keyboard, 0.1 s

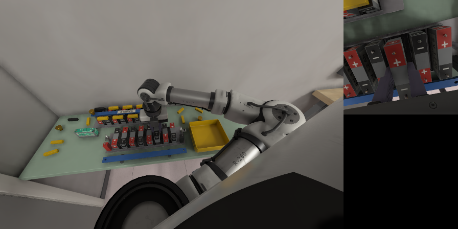R -74 462 316, 0 100 -1, 99 0 12, 24. Base. Head -28 48. Camera 543, 0 75 66, 100 0 0

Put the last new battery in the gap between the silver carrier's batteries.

> d1 f6 x23
